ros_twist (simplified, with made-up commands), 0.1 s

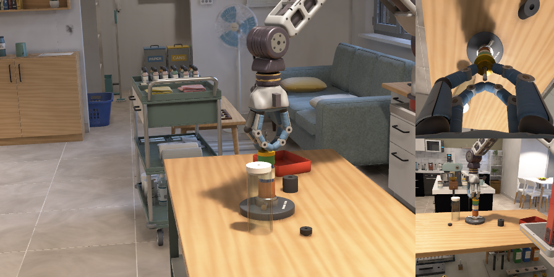R 788 327 176, 0 0 -100, -97 -25 0, 21, tips 18 -18 146, 18 19 146, -18 5 141, -18 -5 141. Camera 1114 1885 572, -11 -97 -23, -99 12 -3

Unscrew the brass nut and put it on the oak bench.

twist: {linear: {x: 0.000, y: 0.000, z: 0.000}, angular: {x: 0.00, y: 0.00, z: 0.00}}
gripper: {position: 0.009}
thumb: {thumb_x: 0.000, thumb_y: -0.081, thumb_z: 0.030}
index: {index_x: 0.000, index_y: 0.111, index_z: 0.051}
middle: {middle_x: 0.000, middle_y: 0.051, middle_z: 0.032}
ring: {ring_x: 0.000, ring_y: -0.051, ring_z: 0.032}
